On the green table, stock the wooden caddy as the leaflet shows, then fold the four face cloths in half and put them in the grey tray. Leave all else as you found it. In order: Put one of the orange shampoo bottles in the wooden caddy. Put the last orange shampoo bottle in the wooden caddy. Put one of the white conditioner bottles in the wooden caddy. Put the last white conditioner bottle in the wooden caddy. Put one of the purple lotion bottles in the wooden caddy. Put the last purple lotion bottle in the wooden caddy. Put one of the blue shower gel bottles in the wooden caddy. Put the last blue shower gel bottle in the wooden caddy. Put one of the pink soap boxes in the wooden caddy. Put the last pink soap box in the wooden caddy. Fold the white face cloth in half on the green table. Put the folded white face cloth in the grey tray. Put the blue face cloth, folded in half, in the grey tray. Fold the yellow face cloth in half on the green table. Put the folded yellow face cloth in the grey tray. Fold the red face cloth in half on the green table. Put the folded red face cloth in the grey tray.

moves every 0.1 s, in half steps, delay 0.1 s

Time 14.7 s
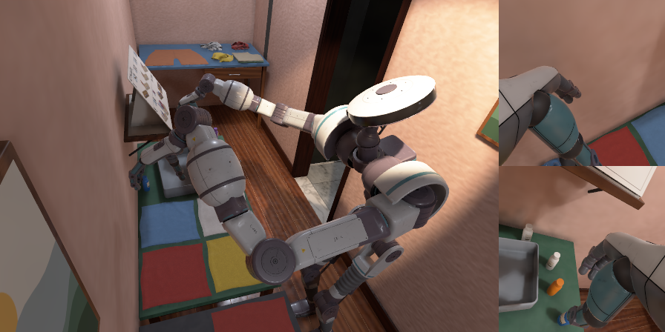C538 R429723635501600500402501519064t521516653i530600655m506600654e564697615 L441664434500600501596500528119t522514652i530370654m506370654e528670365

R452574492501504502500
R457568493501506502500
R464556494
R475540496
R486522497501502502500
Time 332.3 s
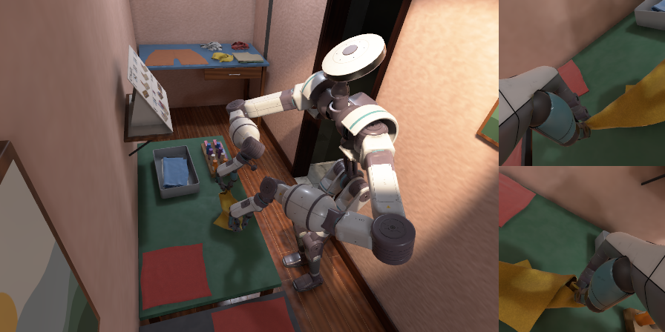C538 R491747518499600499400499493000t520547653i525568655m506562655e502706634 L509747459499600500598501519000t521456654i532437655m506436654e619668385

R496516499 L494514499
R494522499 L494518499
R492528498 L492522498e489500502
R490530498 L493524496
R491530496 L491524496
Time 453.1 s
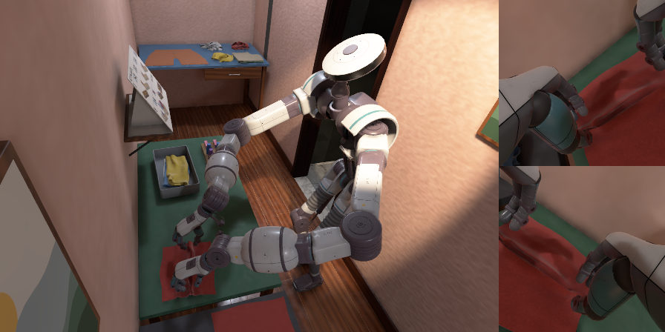C538 R457764446499600499404499471026t522534653i530580655m506582654e502701569 L464763400499600500599501513027t521466654i530418655m506418654e599673391

hold
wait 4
R502496500 L502496500
R504492501 L504492501
R512488502 L512488502
R523486507500500498500 L523488507500500498500
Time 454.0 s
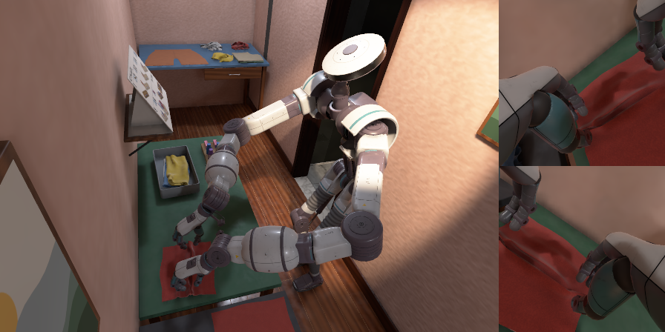C538 R458763446499600499404498471026t522535653i530581655m506582654e502700569 L465762400499600500599501513026t521465654i530418655m506418654e599672391

R535492509501500496500 L535492509501500494500
R542500513503498495500 L544500513502500492500
R548506514504498493500e498506512 L548506514500498492500
R551504512504498493500e498504512 L548506514500498492500
R549504510504498493500e500506508 L548506514502500492500
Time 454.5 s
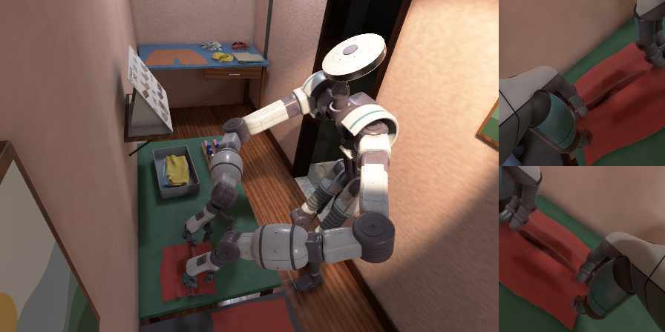C538 R470762450503600501405503470026t522535653i530581655m506582654e501702573 L477762404505600500599495514026t521465654i530418655m506418654e608671388

R545506511504498493500e502508509 L546506514502500492500
R539512510503500495500e503510507 L540512512501500494500
R531518508501500494500 L533518509501500494500
R522524504 L521524506
R510524502 L509522504
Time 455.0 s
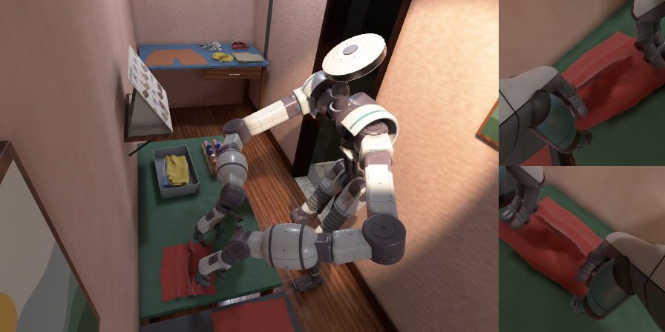C538 R480765452508600502405508469026t522535653i530581655m506582654e502704575 L487765406510600501599490514026t521465654i530418655m506418654e613670387

R504522501 L504522501
R502518500 L502518500
R500512500 L500512500
R500508500 L500508500
R500506500 L502508500i499500500m500500501
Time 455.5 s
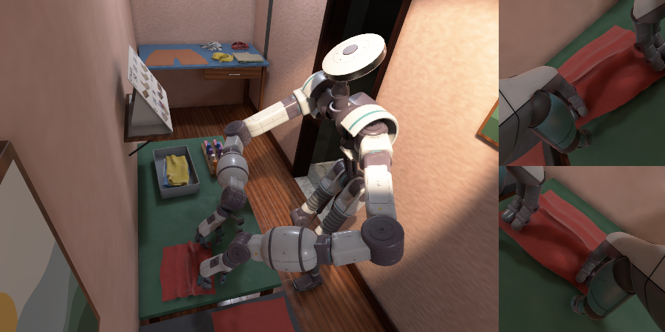C538 R480770452508600502405508469026t522535653i530581655m506581654e503707575 L488769407510600501599490514026t521465654i530419655m506419654e613672387

hold
R502506500 L504506501
R506506501 L508506502e498494500
R510504502 L514508503i500501500
R515504505 L522508504
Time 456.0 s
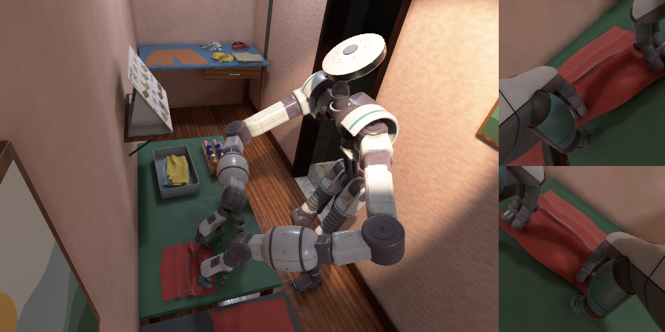C538 R481770452508600502405508469027t522535653i530582655m506582654e503707576 L488769407509600501599491514027t521465654i529417655m506418655e614671387

R523506507m500499501 L529508506
R527506508 L535508509i501505499
R531506508i500495499m500498500e499502504 L537508510i501506499
R531506508i500494499 L537508510i501507499m500501500
R529506508i500493499 L537508510i500507499
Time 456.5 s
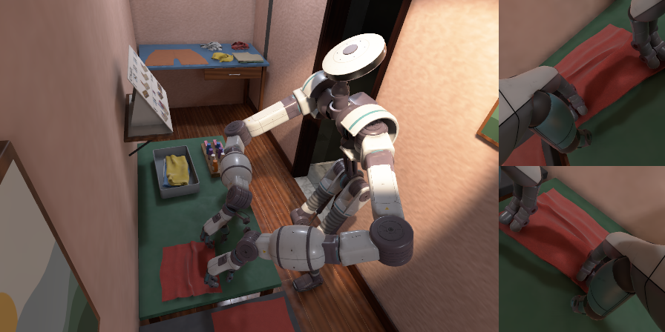C538 R487770454507600502405507469028t522535653i530584655m506582655e503708578 L496769409509600501599491514027t521465654i530417655m506418655e621670385

R527506508i500494499m500498499 L535506509m500502500
R524506505 L531506506i500506499m500502499
R520504504m500498499 L527506506
R516504503i500495499 L519506506i500504499
R510504502 L514506503
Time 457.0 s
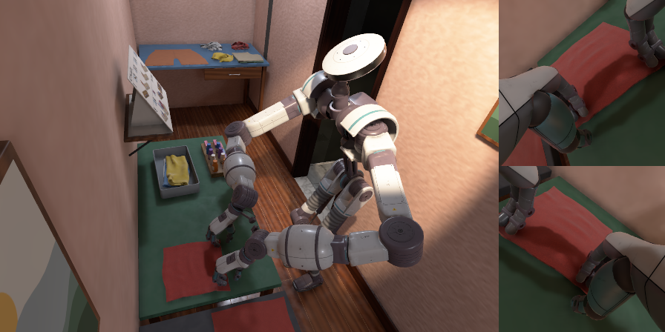C538 R492770455507600502405508469026t522535653i530581655m506581654e504710578 L502769411509600501599491514025t521465654i530420655m506419654e626670385

R506504501 Li499503499
Ri500497499
Ri500498499
Li500502499
Rt500499500i500500499m500501500 Li500501499
R500500500t500498500i500503500m500503501 L502502500t500503499i500498499m500497500
R500494500i500503500m500504501 L502496500t500503500i500497500
R494484499i500503501 L498486498i500497500m499496500
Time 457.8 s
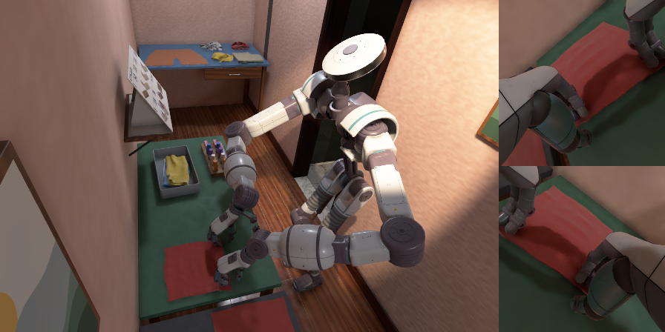C538 R493770456508600502405508469026t522534653i530580654m506581654e504710579 L503769411509600501599491514026t521466653i530420654m506419654e627670385

R488476498t500499500i500503500m500503500 L491476496
R475478495500500502500i500502501m500501500e491478494 L473476492500500502500i500498501m500499501
R459486490499500504500m500499500 L457486489499500504500i500499501m501501501
R450494486499500504500 L450496486499500504500m501501500e462500504
R448502485499500504500 L448502485499500504500e462502504
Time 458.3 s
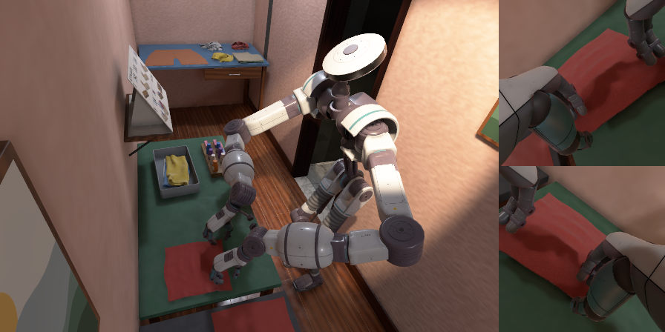C538 R488765454506600502405507469031t521532653i530584655m506585655e502706578 L498764410508600501599492514032t521468654i530416654m506415655e624669385

R448502485497500505500 L448502483499500506500e462506506
R450500486497500505500 L450502484499500506500e466508507
R454498486497500505500 L454498486499500506500e468506508
R457502489499500506500 L457502489499500506500e470506506
R459504492499500506500 L460502488499500506500
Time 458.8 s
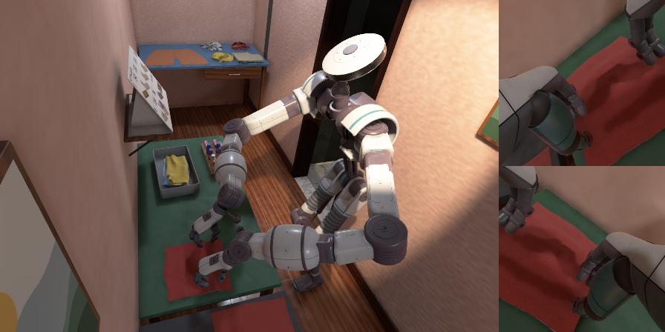C538 R474765450503600501405503469031t521532653i530584655m506584655e502704574 L484765406504600501599496514031t521468654i530416655m506416654e614670386

R463504490497500505500 L464502488499500506500
R469504492 L469506490
R477512493499500504500 L479514494
R487518495 L486518497500500502500
R494520499e504504499 L494520499
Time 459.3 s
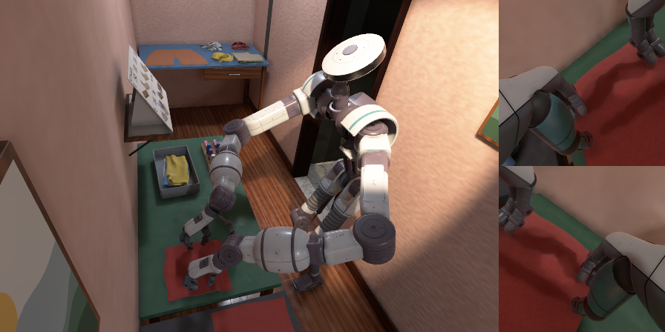C538 R464766448499600500405499469031t521532653i530584655m506584655e502703572 L475766403501600500599499514031t521468654i530416655m506416654e607672388

R500520500e502502502 L498518500
R500516500 L500514500
R500512500 L502512500
R500506500 L500508500
hold
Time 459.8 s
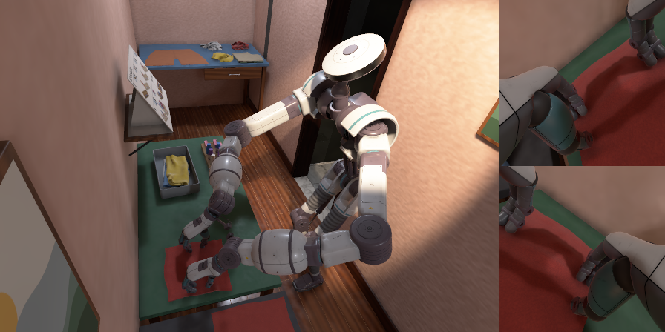C538 R463770448498600500405498469031t521532653i530584655m506583655e503704571 L474770403500600500599500514031t521468654i530416655m506416654e606674389

hold
Lt501499499
Ri500499499
Li501500500m499500501
Lt501499500
Rt500501500m500499500 Lt501498500i500501500
Rt500505500i500496500m500495500 Lt501489498i500507499m500503499
Ri500493501 Lt502479495i500513497m501506498
Rt500506500m500494500 Lt503473491i500518494m501510496
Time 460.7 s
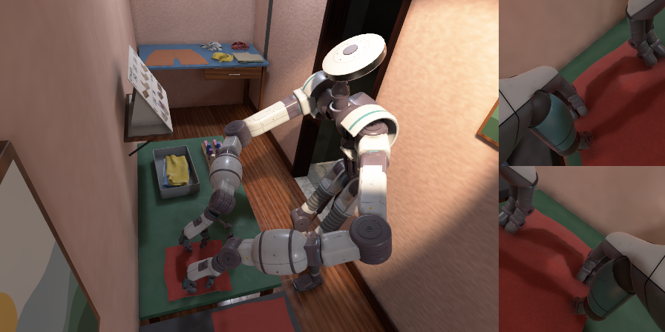C538 R463770448498600500405498469030t521533653i530583654m506583655e503704571 L474770403499600500599501514028t521466653i530418654m505417654e606674389

Rt500506500i500495500m500494500 Lt502479493i499515495m501509497
Rt500506499i500495499m500494499 Li499510497m500507498
Rt501510497i500490497m500495498
Rt502519495i499485496m500493497 Lt502489496i500512496m500504500
Rt502519494i499486496m500493497 Lt502490497i500512497
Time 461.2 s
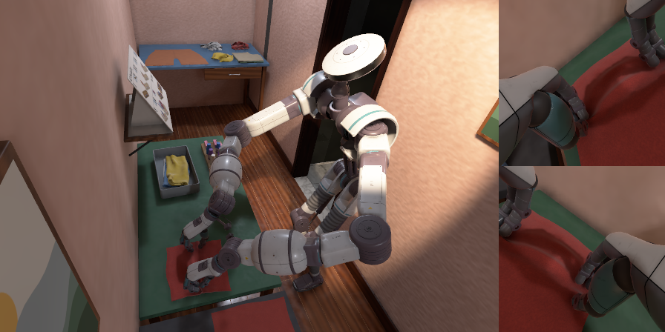C538 R463770448498600500405498469016t522540653i530575655m506577655e503704571 L474770403500600500599500514000t522447648i529428652m506428651e606674389

Rt501511497i500493498m500496499 Lt501492498i500511497
Rt500507498 Lt501494499i500510498m500501501
Rt500504499i500496499 Lt501497500i500507498
R500504500t499501500i500498500m500501501 Lt500501501i500505499m500500502
Rt499499500i500499500 Lt500503501i500503499m500499501
Lt500504502i500502500
Rt499498501 Lt500505502i500501500m500498501
Ri500500501 Lt500505502
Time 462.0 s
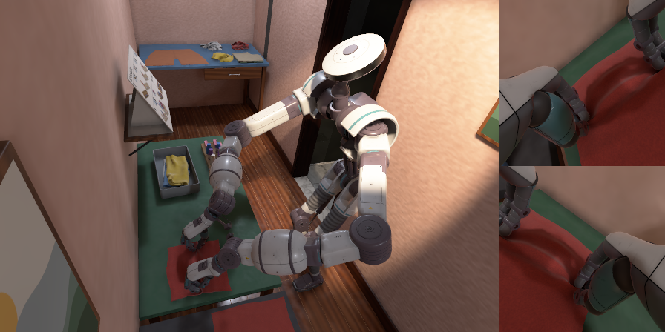C538 R463770448498600500405498469003t522546652i530569654m506571653e503705571 L474770403499600500599501514000t522450651i530430654m506430653e606674389

Rt499498501
Rm500501501
Lt500503501i500500501
hold
R500500500t500498501i500502500 L502502500t500504501i500499500m499497501
R500492500t500492501i500508501m500507501 L502492500t499509501i500493500m499492501
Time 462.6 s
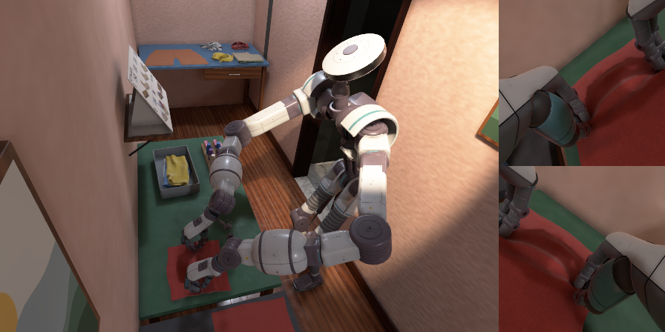C538 R463770448498600500405498469004t522545653i530569655m506572654e503704571 L474770403499600500599501514003t522453652i530430655m506430653e606674389

R500484500t500487501i500515501m500513501 L500484498t499515501i500486500m500487501
R500480500t500486500i500516500m500514500 L500480500t500515500i500485500m500486500
R500484500 L502486500m500491500
L502494500
hold
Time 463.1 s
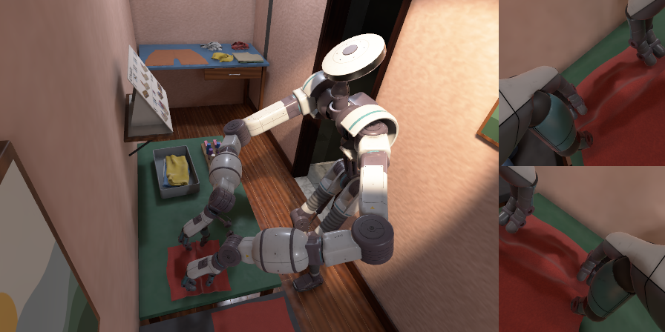C538 R463767448498600500405498469035t522530653i530586655m506586654e502703572 L474766403500600500599500514035t521470653i530414654m506414654e607673388

hold
R500500500
hold
hold
hold
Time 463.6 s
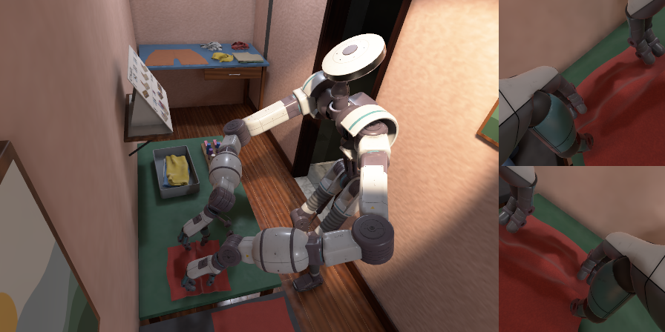C538 R463766448498600500405498469038t522529653i530587655m506588654e502703572 L474766403500600500599500514038t521471653i530413654m506413654e607673388

R500504500 L500504500
R500508500 L498508500
R500514500 L498514500
R500518500 L500518500
R500516500 L500516500
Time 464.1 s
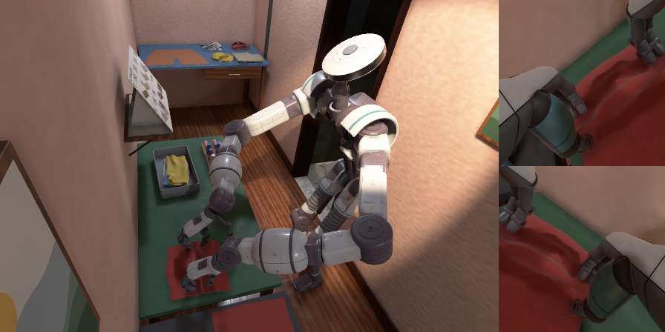C538 R463768448498600500405498469038t522529653i530587655m506588654e503704571 L474768402500600500599500514038t521471653i530413654m506413654e606673389

R500514500 L500512500
R500510500 L500508500
L500508500
hold
Lt500500501m500500501
R500506500 L500508500
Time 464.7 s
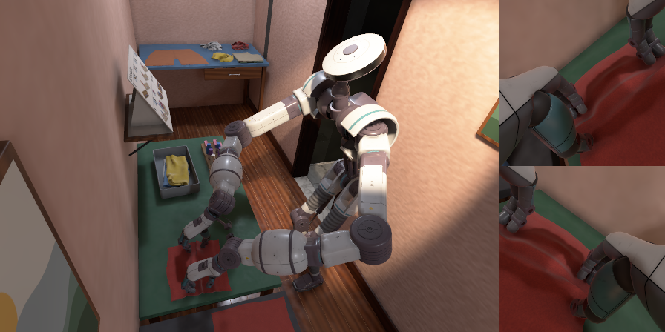C538 R463770448498600500405498469038t521529653i530587655m506588654e504705571 L474770402499600500599501514038t521472653i530413654m506413654e606675389

Rm500499501
Li500500501
hold
Rt500501500i500498500m500497500 Lt500497500i500501500m500502500
Rt500504500i500495500m500494499 Lt500493500i500504500m500505500
Rm500493499 Li500506500m500505500
Rt500505500i500494500 Lt500497499m500506500
Rt500505500i500494500m500495500 Li500508499m500506499
Rt500505500i500493500m500495500 Li500508499m500506499
